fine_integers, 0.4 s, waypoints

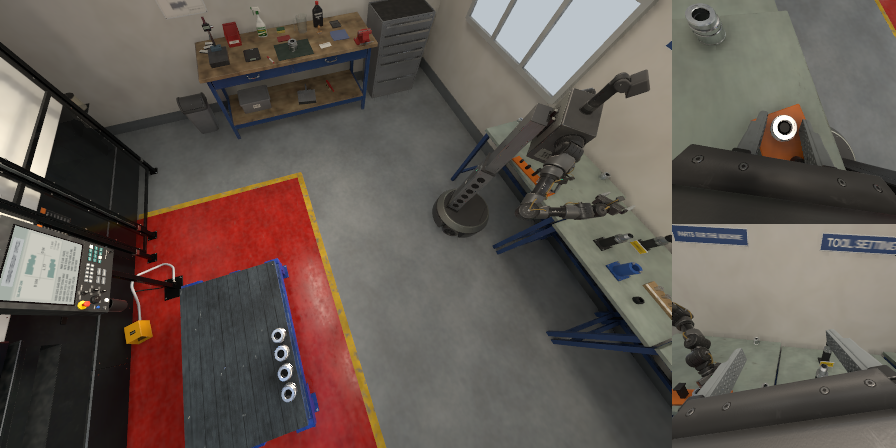R 449 -314 1291, 60 80 -7, 78 -56 28, 110. L 377 29 854, 24 -57 -79, -92 -38 0, 44. Base. Camera -566 -1685 2422, -22 33 -92, 85 53 -1
44919,-31368,129100,-16632,-11611,-17951,11000,37658,2858,85408,22198,-14822,7710,4399,0,0,0

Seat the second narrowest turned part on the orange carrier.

44910,-31367,129105,-16627,-11610,-17955,11000,37478,3156,88522,22205,-14826,7702,4399,13,1,3
